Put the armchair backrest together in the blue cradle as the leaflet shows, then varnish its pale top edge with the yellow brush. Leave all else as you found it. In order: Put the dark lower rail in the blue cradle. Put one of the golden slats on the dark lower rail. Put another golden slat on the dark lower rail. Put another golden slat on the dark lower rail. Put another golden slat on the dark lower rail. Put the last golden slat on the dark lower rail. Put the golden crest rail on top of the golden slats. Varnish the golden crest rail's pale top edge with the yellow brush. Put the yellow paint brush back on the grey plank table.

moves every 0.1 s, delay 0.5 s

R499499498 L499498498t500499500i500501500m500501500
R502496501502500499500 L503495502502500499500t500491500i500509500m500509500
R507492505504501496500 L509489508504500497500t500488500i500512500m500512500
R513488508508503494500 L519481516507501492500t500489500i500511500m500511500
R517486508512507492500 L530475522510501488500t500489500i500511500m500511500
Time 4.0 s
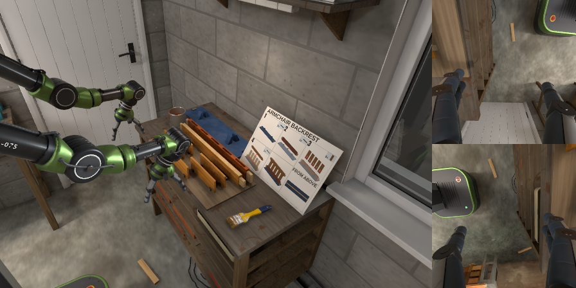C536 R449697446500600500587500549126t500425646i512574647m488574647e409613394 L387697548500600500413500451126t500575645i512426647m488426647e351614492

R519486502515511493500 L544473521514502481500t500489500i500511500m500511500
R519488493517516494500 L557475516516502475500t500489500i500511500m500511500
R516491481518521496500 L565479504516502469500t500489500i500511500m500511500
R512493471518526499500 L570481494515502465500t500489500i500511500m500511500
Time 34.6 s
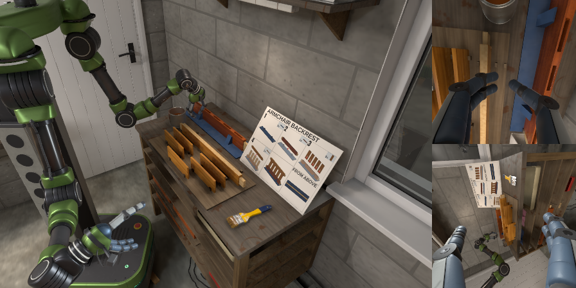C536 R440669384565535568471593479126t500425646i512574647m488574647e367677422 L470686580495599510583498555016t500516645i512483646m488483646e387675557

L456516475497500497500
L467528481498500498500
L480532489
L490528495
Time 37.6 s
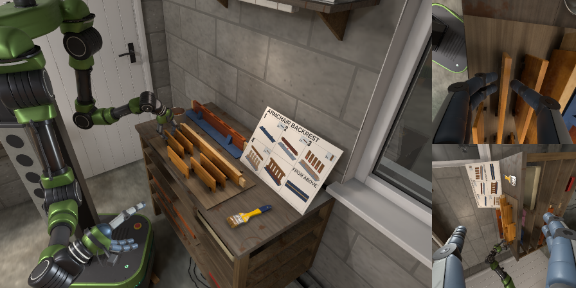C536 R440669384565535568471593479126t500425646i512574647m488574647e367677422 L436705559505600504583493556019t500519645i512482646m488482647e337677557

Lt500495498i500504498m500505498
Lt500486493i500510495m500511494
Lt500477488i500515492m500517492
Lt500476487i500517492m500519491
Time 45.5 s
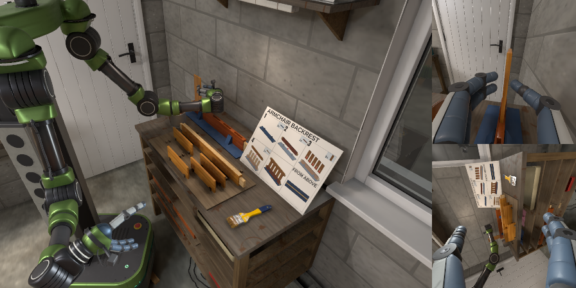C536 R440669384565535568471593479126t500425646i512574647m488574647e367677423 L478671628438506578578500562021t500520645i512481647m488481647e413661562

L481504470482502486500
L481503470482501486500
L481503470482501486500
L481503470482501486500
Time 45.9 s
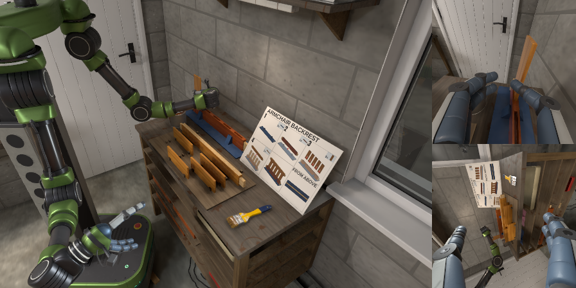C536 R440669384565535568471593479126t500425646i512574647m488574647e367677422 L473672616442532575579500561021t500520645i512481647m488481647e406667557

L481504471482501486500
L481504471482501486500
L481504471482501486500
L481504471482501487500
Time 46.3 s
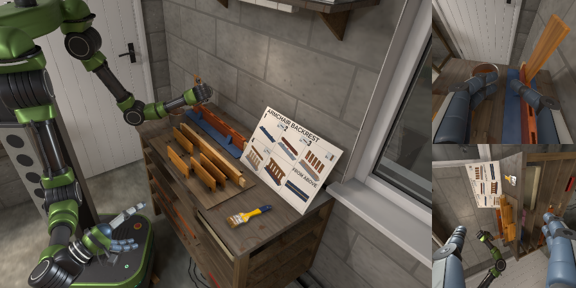C536 R440669384565535568471593479126t500425646i512574647m488574647e367677422 L467675605452557567581499559021t500520645i512481647m488481647e398671555

L480504471481501487500
L481504471481502487500
L481504471481502486500
L481505471482501486500
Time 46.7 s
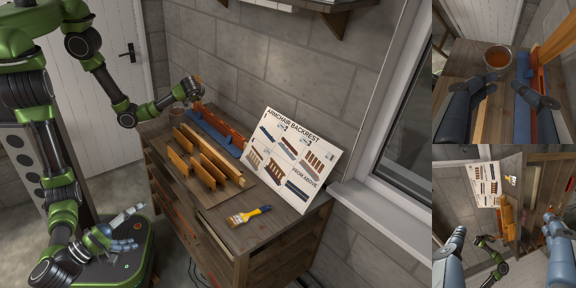C536 R440669384565535568471593479126t500425646i512574647m488574647e367677422 L461676594465577553582497558021t500520645i512481647m488481647e390674554

L480507471482501486500
L481512472482501487500
L484524476484502489500
L487536482488501491500
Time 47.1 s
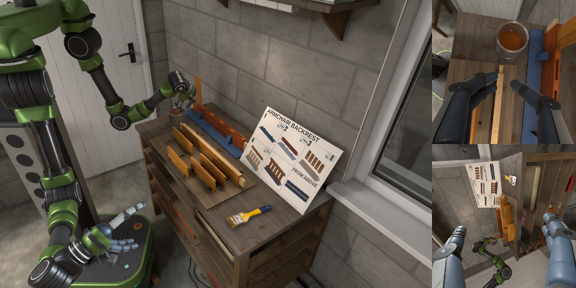C536 R440669384565535568471593479126t500425646i512574647m488574647e367677422 L456678583480591535582496557021t500520645i512481647m488481647e381677554

L492538489
L495531495496500497500
L498519499
hold
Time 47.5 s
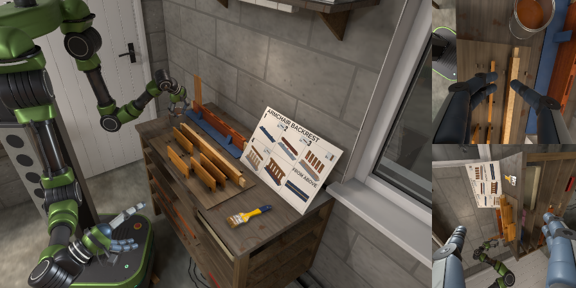C536 R440669384565535568471593479126t500425646i512574647m488574647e367677422 L450681572497599515582494556021t500520645i512481647m488481647e368679554

hold
hold
hold
L499506501
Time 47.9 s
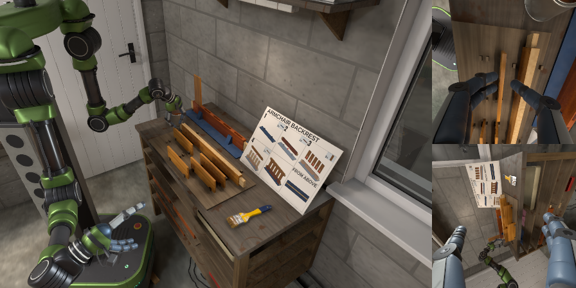C536 R440669384565535568471593479126t500425646i512574647m488574647e367677422 L447693566505600504582493556021t500520645i512481647m488481647e353679554

L499513501
L499519501
L499520500
L499519500
L499516500
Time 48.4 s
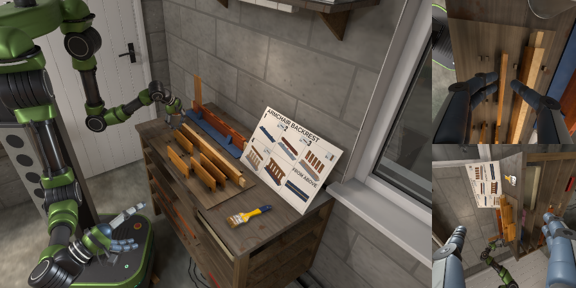C536 R440669384565535568471593479126t500425646i512574647m488574647e367677422 L447695566506600504582493556021t500520645i512481647m488481647e352679554

L500511501
hold
L499501501
Lt500496500i500504500m500505500
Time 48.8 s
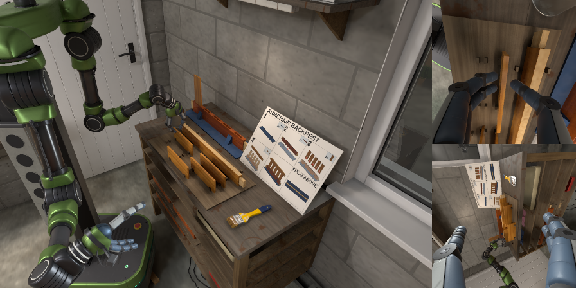C536 R440669384565535568471593479126t500425646i512574647m488574647e367677422 L447701566505600504582493556021t500520645i512481647m488481647e349679554

Lt500495500i500505500m500506500
Lt500495500i500505500m500506500
Lt500495500i500505500m500506499
Lt500495500i500505500m500506499
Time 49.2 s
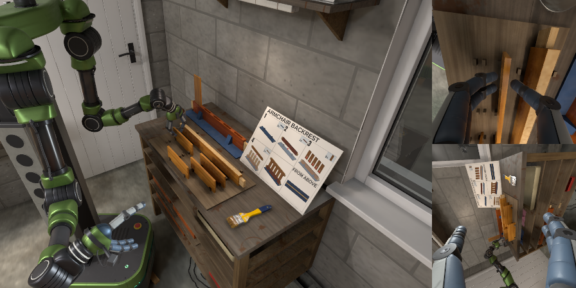C536 R440669384565535568471593479126t500425646i512574647m488574647e367677422 L447705566505600504582493556021t500520645i512481647m488481647e348679554

Lt500495500i500505500m500506500
Lt500500499i500505500m500501500
Lt500495498i500503499m500503499
Lt500486494i500509496m500510495
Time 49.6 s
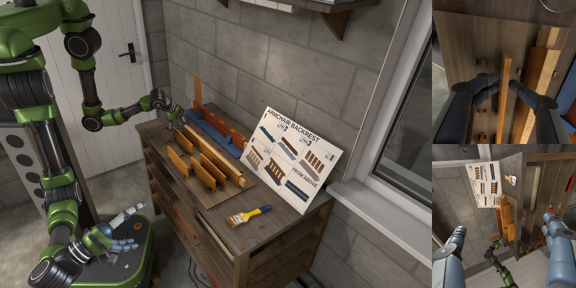C536 R440669384565535568471593479126t500425646i512574647m488574647e367677422 L447705566506600504582493556012t500515645i512485647m488486647e347679554

Lt500478489i500514492m500516492
Lt500477488i500517491m500518491
Lm500518491
hold
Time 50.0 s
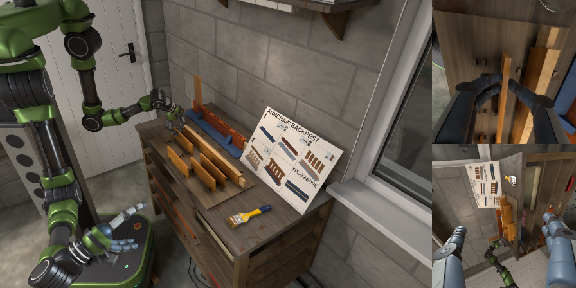C536 R440669384565535568471593479126t500425646i512574647m488574647e367677422 L447705566506600504582493556006t500513646i512489647m488489647e348679554

Li500517492
hold
hold
L499487501
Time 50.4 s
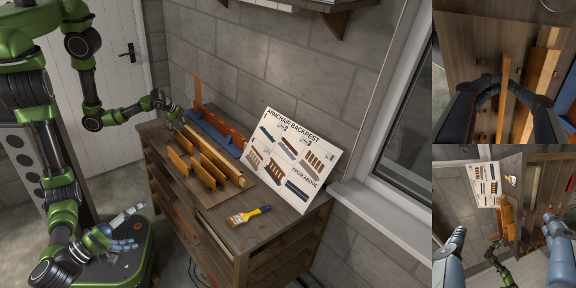C536 R440669384565535568471593479126t500425646i512574647m488574647e367677422 L447705566506600504582493556003t500510645i512490646m488490647e348679554

L500474501501500500500
L501456499503500502500
L502445497506500504500
L503437496509499507500
L505436498511499509500
L509443507514499511500
L513453518516498513500
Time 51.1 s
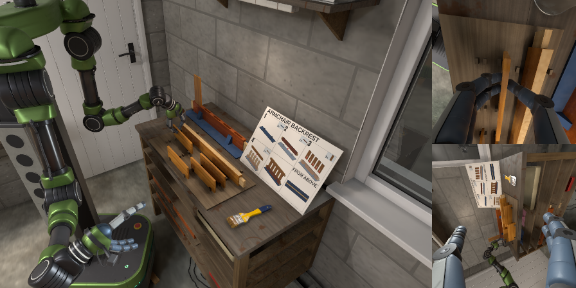C536 R440669384565535568471593479126t500425646i512574647m488574647e367677422 L447700566505600504582493556003t500510645i512490646m488490647e349679554

L516464527518498514500
L518470531518498515500
L519475531519499515500
L520477531519499514500
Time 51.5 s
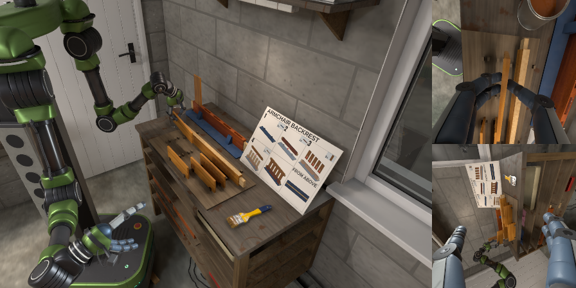C536 R440669384565535568471593479126t500425646i512574647m488574647e367677422 L448679566497599515583493556003t500510645i512490646m488490647e365679554

L521480529519499514500
L522482529519499514500
L523485528519499513500t500480490m500519491
L524487527519499513500
